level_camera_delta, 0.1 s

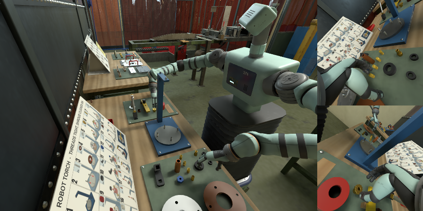R -21 557 871, 0 100 0, -1 0 -100, 37, tips 13 14 104, 20 64 105, 5 64 105. L 220 554 377, -3 100 -1, 99 3 -16, 57, tips 13 -5 104, 20 -74 105, 6 -74 105. Base. Camera 624, 1 55 84, 100 -1 0

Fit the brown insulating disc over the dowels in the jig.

R500500500500500500499t500501500i500500500m500500500 L531502456501511498501t500499500i500500500m500500500 B500500500
